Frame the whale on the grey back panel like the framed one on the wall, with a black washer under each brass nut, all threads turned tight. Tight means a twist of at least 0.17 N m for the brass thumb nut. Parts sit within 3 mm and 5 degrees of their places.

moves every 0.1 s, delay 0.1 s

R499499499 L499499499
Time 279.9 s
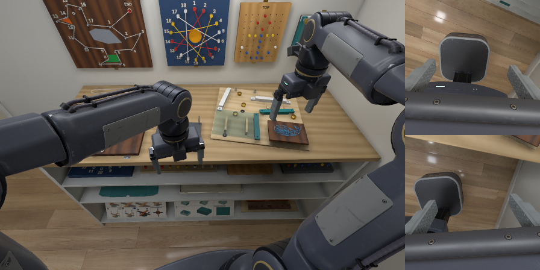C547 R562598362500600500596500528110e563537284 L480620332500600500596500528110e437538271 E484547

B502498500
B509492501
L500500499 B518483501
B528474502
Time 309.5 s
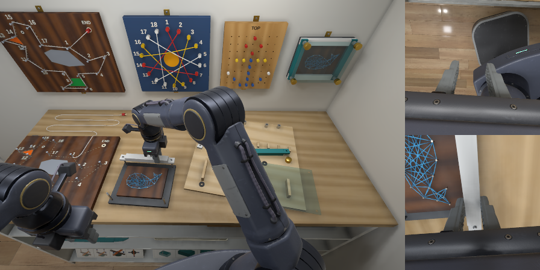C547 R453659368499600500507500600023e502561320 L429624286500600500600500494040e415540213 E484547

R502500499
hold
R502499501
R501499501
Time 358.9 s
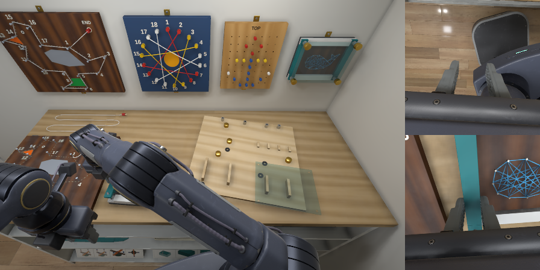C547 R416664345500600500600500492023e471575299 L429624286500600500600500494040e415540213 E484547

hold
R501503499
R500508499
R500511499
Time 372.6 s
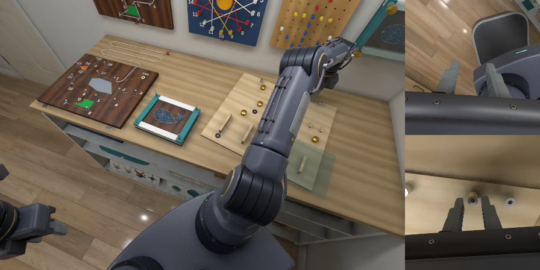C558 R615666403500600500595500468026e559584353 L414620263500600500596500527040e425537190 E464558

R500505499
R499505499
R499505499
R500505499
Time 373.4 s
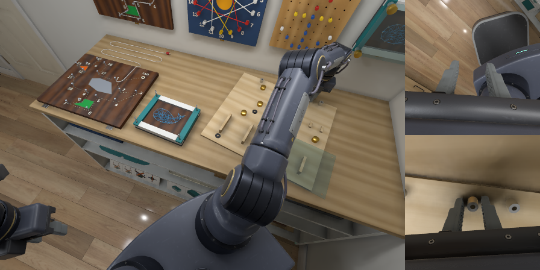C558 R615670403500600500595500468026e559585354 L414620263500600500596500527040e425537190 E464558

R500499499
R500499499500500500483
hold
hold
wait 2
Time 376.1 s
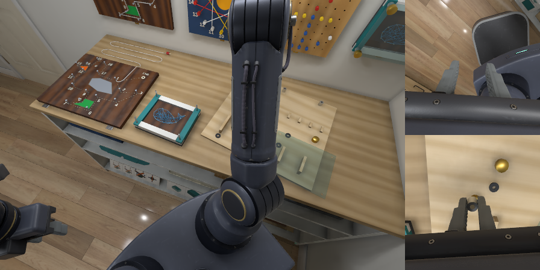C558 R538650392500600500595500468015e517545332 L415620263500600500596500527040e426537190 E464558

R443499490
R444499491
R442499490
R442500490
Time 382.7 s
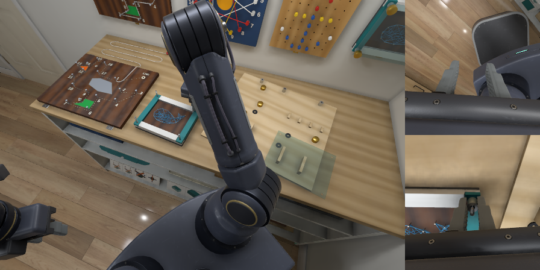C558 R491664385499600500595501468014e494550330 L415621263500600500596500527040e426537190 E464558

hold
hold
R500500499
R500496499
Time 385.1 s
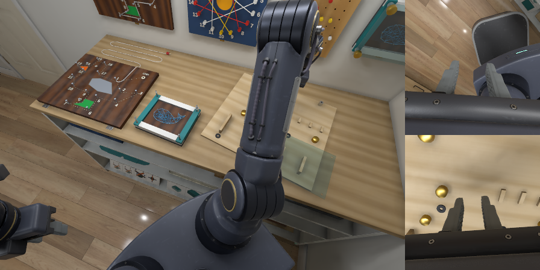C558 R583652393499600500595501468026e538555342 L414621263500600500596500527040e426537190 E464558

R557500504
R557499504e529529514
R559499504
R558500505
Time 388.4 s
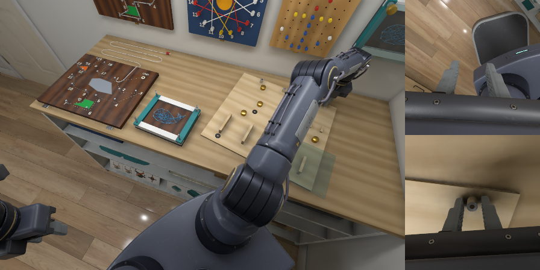C558 R628670397500600500595500468026e569590350 L414621263500600500596500527040e425537190 E464558

hold
R499499499500500500483
hold
hold
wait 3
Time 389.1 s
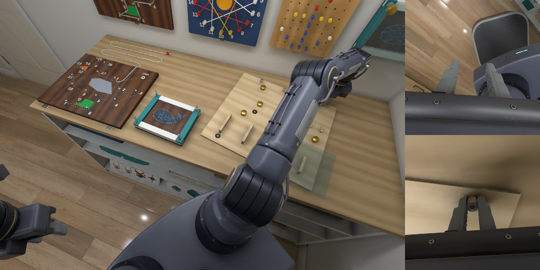C558 R628670397500600500595500468015e569590350 L414621263500600500596500527040e425537190 E464558

R500497499500500500494
R500492499
R500483499
R499470499
R497461499
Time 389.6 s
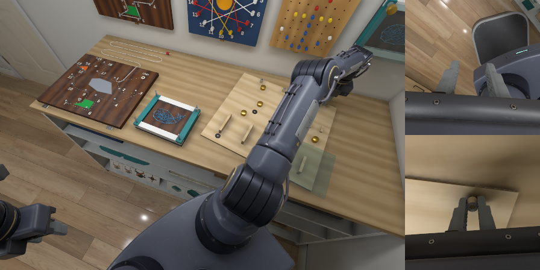C558 R628666397500600500595500468015e568587349 L414621263500600500596500527040e425537190 E464558

R487460495
R475467491e474463498
R460480487
R450492484
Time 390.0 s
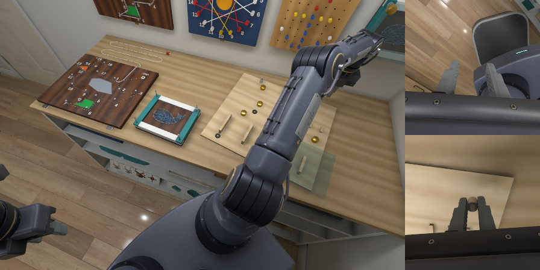C558 R621651395500600500595500468015e558572348 L414621263500600500596500527040e425537190 E464558

R445499482
R444499481
R443499481
R443499481
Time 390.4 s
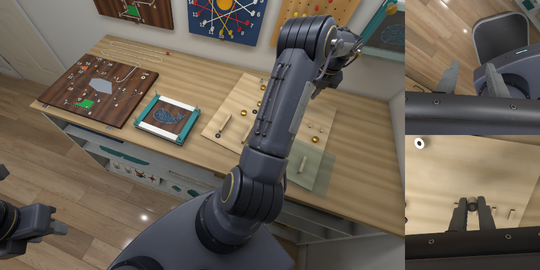C558 R599651388500600500595500468015e544555341 L414621263500600500596500527040e425537190 E464558

R445500481
R445500481e476475477
R445499481
R444499482
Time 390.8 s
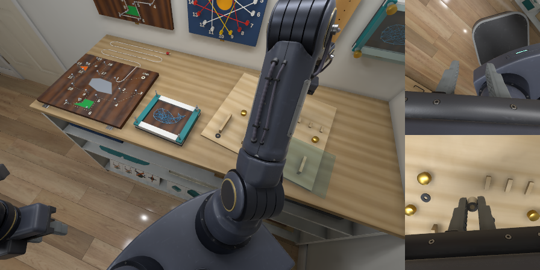C558 R576651381500600500595500468015e534544331 L414621263500600500596500527040e426537190 E464558

R445499482
R446499482
R446499482
R445499482
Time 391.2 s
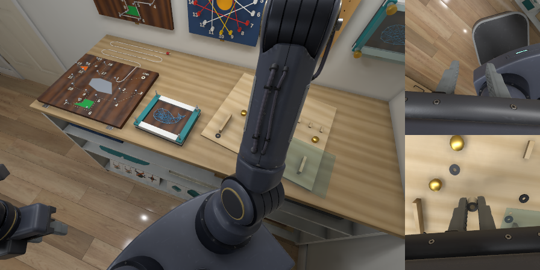C558 R554651374500600500595500468015e529538321 L415621263500600500596500527040e426537190 E464558

R444499482e486490481
R445499482e484492483
R444499482
R445499482
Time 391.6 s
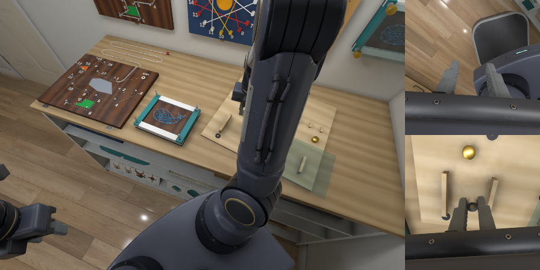C558 R531651367500600500595500468015e523534313 L415621263500600500596500527040e426537190 E464558

R444500482
R446500482
R445499481
R445499482
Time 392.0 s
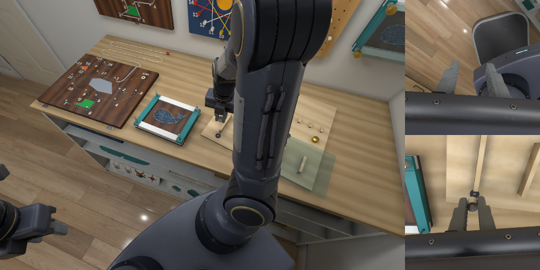C558 R508651360500600500595500468015e514533308 L415621263500600500596500527040e426537190 E464558

R444499482
R446500482
R450501483
R458503486e473505491
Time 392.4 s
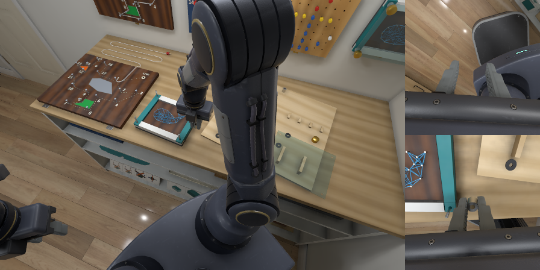C558 R485651352500600500595500468015e503534303 L415621263500600500596500527040e426537190 E464558

R472506490e478506496
R485508495
R496505498
hold
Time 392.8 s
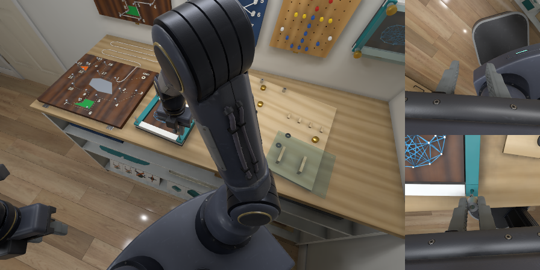C558 R475654349500600500595500468015e496536303 L415621263500600500596500527040e426537190 E464558

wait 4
R501500500
hold
R501500500
hold
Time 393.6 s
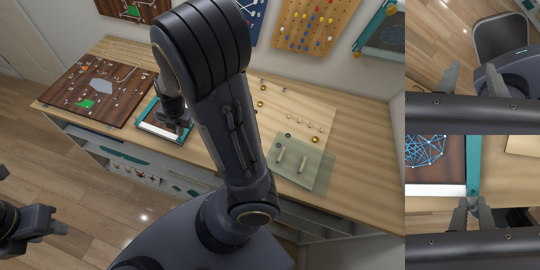C558 R475654349500600500595500468015e496536303 L415621263500600500596500527040e426537190 E464558

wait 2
R501502500
R501504500
R501506499
R501506499
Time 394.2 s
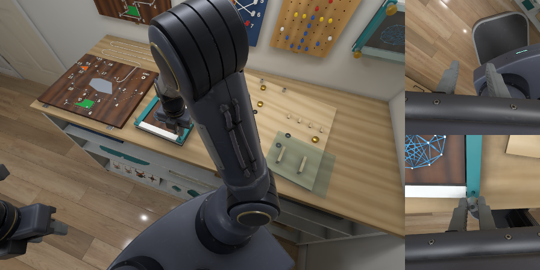C558 R475655349500600500595500468015e495536304 L415621263500600500596500527040e426537190 E464558

R501505499
R501505499
R501505499
R501506500
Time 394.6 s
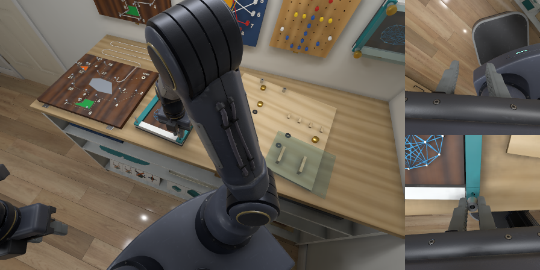C558 R475658349500600500595500468015e494537305 L415621263500600500596500527040e426537190 E464558

R501505500
R501505500
R501505499
R501506499
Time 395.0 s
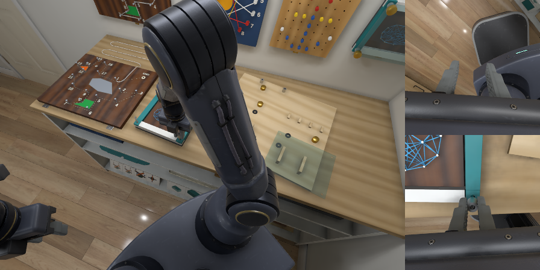C558 R475660349500600500595500468014e493538307 L415621263500600500596500527040e426537190 E464558

R501506499
R501505500
R501505500
R501505499
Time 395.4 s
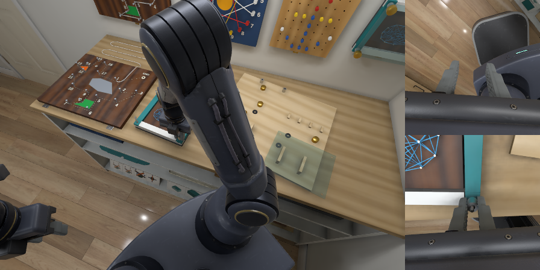C558 R475663349500600500595500468014e491539308 L415621263500600500596500527040e426537190 E464558

R501506499
hold
hold
hold
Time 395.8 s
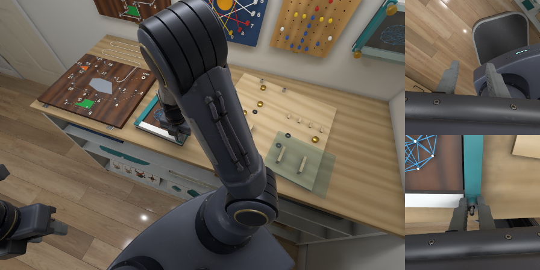C558 R475664349500600500595500468014e491540309 L415621263500600500596500527040e426537190 E464558

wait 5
R500499500500500500512
hold
hold
R501500499
R501498499
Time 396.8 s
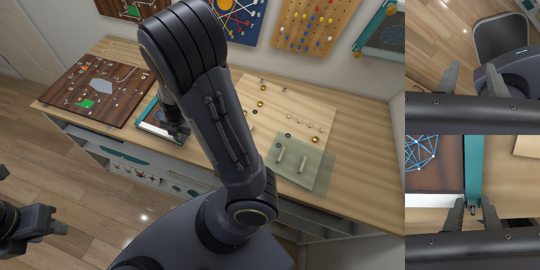C558 R475664349500600500595500468026e490540309 L415621263500600500596500527040e426537190 E464558

R501493499
R502485500
R504473501
R510466505
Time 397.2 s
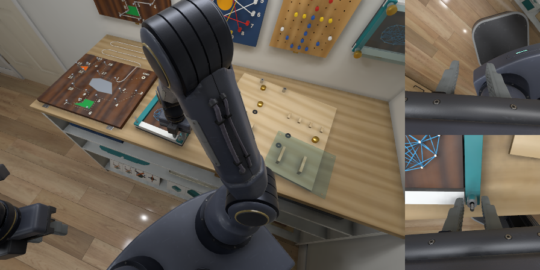C558 R476659350500600500595500468026e494537306 L415621263500600500596500527040e426537190 E464558

R526474514
R541489524
R550498529
R551499530
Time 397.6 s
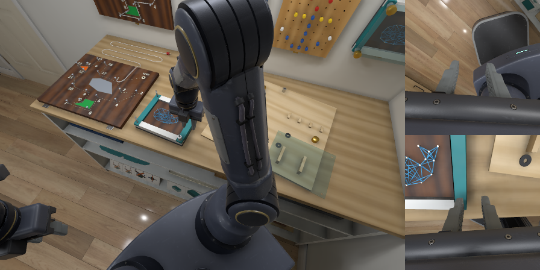C558 R490652358500600500595500468026e505534308 L415621263500600500596500527040e426537190 E464558

R551499529
R551499529
R549500528
R550500529
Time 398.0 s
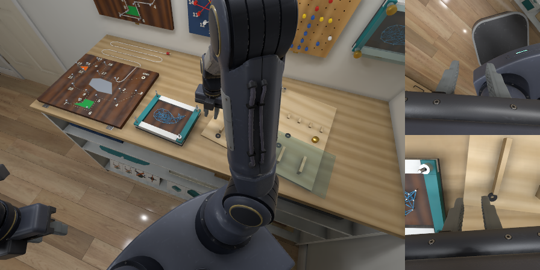C558 R510652370499600500595500468026e514536317 L415621263500600500596500527040e426537190 E464558

R550500529
R551499529
R551499529
R549499528e509514524
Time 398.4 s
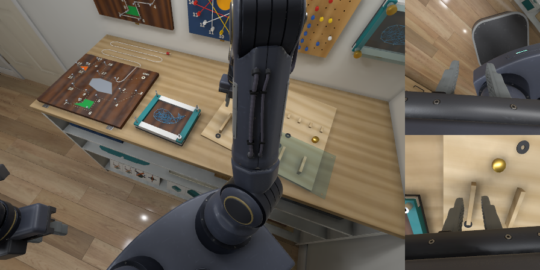C558 R531652382499600500595500468026e520540326 L415621263500600500596500527040e426537190 E464558

R549500528
R550500528
R550499529
R549499528
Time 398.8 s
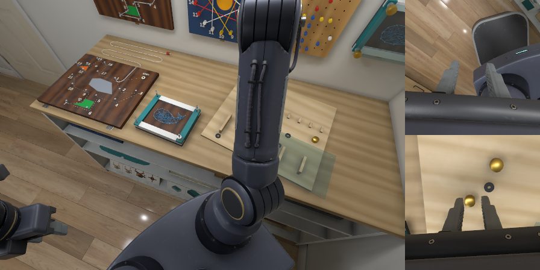C558 R552652394499600499595500468026e525548336 L415621263500600500596500527040e426537190 E464558

R549499528
R550499528
R550499528
R550500528
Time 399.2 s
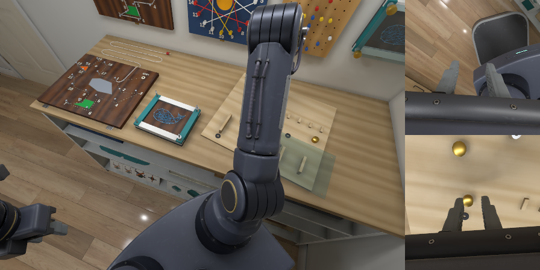C558 R572652406500600499595500468026e534559347 L414621263500600500596500527040e426537190 E464558

R550501529
R546506527
R533519519
R520529511
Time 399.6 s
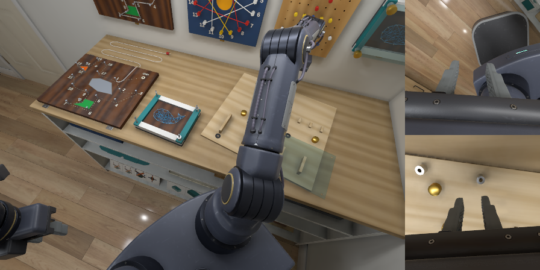C558 R590656416499600499595500468026e546577355 L414621263500600500596500527040e425537190 E464558

R508527504
R501517501
R499506500
R499501499
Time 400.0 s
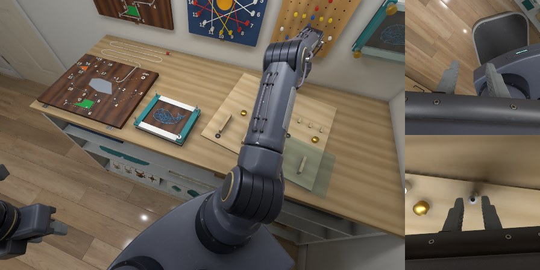C558 R592664418500600500595500468026e549582357 L414621263500600500596500527040e426537190 E464558

R500499499
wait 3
R499498498
hold
R499498498
hold
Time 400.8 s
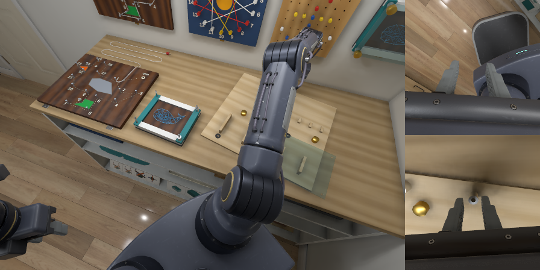C558 R592664418500600500595500468026e548582357 L414621263500600500596500527040e426537190 E464558

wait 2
R500500499
R500502499
R500504498
R500505498
